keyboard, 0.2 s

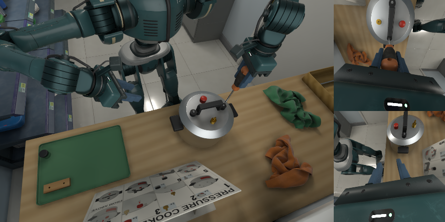R -73 424 317, 60 71 37, 52 1 -85, 39. L 273 405 375, 0 100 1, -13 -1 99, 33. Base. Camera 1552, 6 86 51, 100 -7 0

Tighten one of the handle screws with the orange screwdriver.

L> f5 x32
